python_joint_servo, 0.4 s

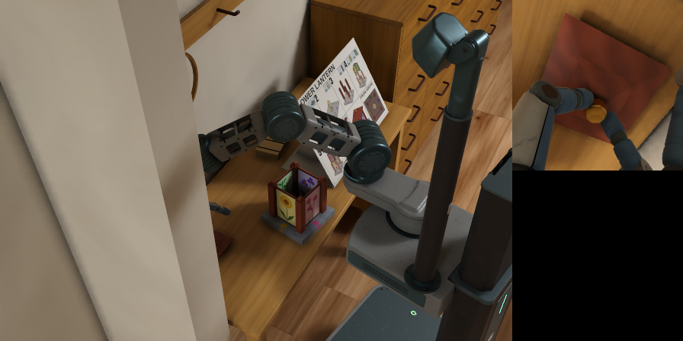R joints -4 -48 48 74 0 58 60, 524 392 866, 0 0 -100, 99 -14 0, 19, tips 0 -20 157, 118 0 143, 0 18 157, -118 0 144. Torso joints 586. Base. Camera -423 1075 2224, 51 -51 -70, -74 -67 -6
arm.servo_j([-0.075, -0.830, 0.836, 1.284, 0.000, 1.019, 1.041])
arm.gripper.move(0.019)
arm.move_thumb(0.000, -0.020, 0.157)
arm.move_index(0.118, 0.000, 0.143)
arm.move_middle(0.000, 0.018, 0.157)
arm.move_ring(-0.118, 0.000, 0.144)
torso.move(0.586)
base.move(0.000, 0.000, 0.000)

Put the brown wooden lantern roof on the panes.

arm.servo_j([-0.091, -0.810, 0.740, 1.265, 0.000, 1.133, 1.036])
arm.gripper.move(0.004)
arm.move_thumb(0.000, -0.010, 0.153)
arm.move_index(0.107, 0.000, 0.152)
arm.move_middle(0.000, 0.004, 0.150)
arm.move_ring(-0.107, 0.000, 0.151)
